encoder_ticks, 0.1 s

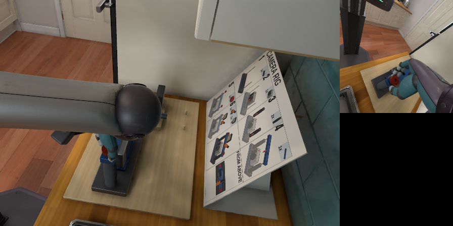R joints 33 76 71 70 -34 87 -108, 544 69 167, 0 0 -100, -72 70 0, 35, tips 15 22 124, 23 72 125, 6 72 125, -10 41 66, -21 39 59. Torso joints 865. Camera 753 -267 643, -18 72 -68, 94 33 10
2422,2918,2854,2845,1658,3043,818,35,15,22,124,23,72,125,6,72,125,-10,41,66,-21,39,59,865

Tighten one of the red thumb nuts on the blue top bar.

2422,2918,2855,2846,1658,3044,819,26,15,25,124,23,68,125,6,67,125,-10,40,65,-21,39,59,865
